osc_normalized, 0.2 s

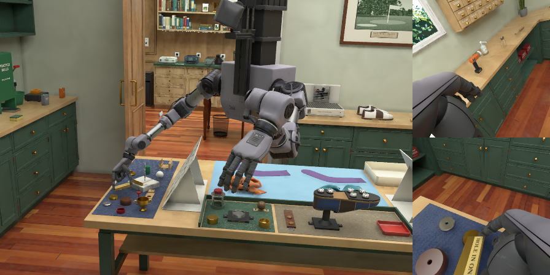R 337 -560 63, 12 57 -81, 70 -63 -33, 49, tips 15 6 125, 25 96 127, 5 45 63, -12 43 56, -28 40 51. L 675 480 497, 7 -18 -98, -99 -17 -4, 96, tips 15 12 123, 26 -105 124, 5 -106 125, -16 -106 122, -40 -102 103. Base. Camera 1479 1157 906, -68 -68 -27, -71 70 3

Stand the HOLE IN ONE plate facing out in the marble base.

[-0.064, -0.026, 0.029, -0.093, 0.147, -0.066, 0.29, 0.000, 0.000, 0.000, 0.000, 0.000, 0.000, 0.000, 0.000, 0.000, 0.000, 0.000, 0.000, 0.000, 0.000, 0.000, 0.000, 0.000, 0.000, 0.000, 0.000, 0.000, -1.00, 0.000, 0.000, 0.000, 0.000, 0.000, 0.000, 0.000, 0.000, 0.000, 0.000, 0.000, 0.000, 0.000, 0.000, 0.000, 0.000, 0.000, 0.000]
